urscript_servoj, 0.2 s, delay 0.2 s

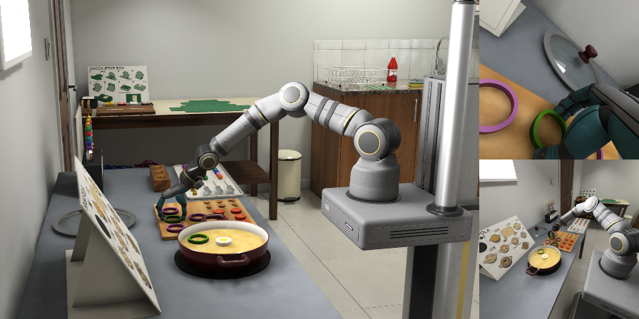R joints 49 64 30 74 -55 15 26, 587 -268 828, 0 0 -100, 94 -34 0, 50, tips 12 7 105, 18 70 105, 3 70 106. Torso joints 582. Base. Camera 749 1400 1424, -21 -95 -24, -98 22 0
servoj([0.8635, 1.1211, 0.5265, 1.2950, -0.9639, 0.2663, 0.4541])
rq_move(96)
set_thumb([0.012, 0.007, 0.105])
set_index([0.018, 0.070, 0.105])
set_middle([0.003, 0.070, 0.106])
set_torso([0.582])
set_base([0.000, 0.000, 0.0000])

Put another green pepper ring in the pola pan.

servoj([0.8609, 1.0877, 0.5205, 1.3177, -0.9562, 0.2732, 0.4746])
rq_move(148)
set_thumb([0.014, 0.019, 0.104])
set_index([0.018, 0.063, 0.104])
set_middle([0.003, 0.066, 0.104])
